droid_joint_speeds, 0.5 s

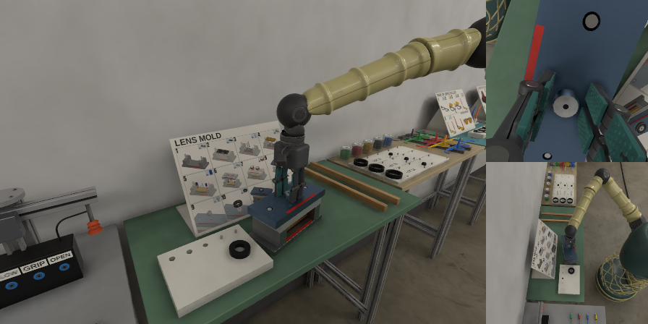R joints 134 27 53 107 -55 -69 -36, 677 -46 129, 1 0 -100, 99 13 1, 38. Torso joints 507. Camera 264 410 475, 75 -54 -38, -59 -81 -2

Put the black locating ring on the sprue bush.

[0.06, -0.07, 0.09, -0.09, 0.11, -0.10, 0.00, 0.38, 0.002]
